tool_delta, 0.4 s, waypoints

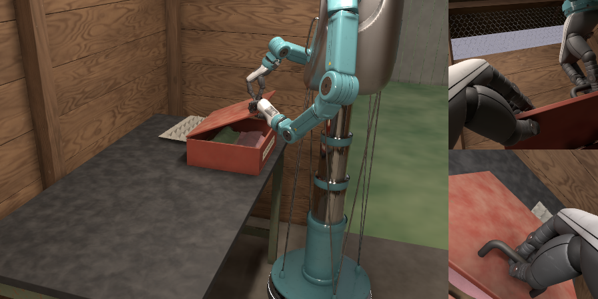R 143 546 1819, 13 99 -4, -94 14 31, 0, tips 16 42 123, 23 52 126, 4 48 125. L 127 558 1683, -42 41 81, 52 84 -16, 6, tips 14 -33 124, 21 -53 126, 3 -55 126. Base. Camera 1618, 1 39 92, 100 -1 0

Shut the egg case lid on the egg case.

R500499499500500500500t502520491i497483492m500494496 L501500501500500500515t501508500i500488499m500490500
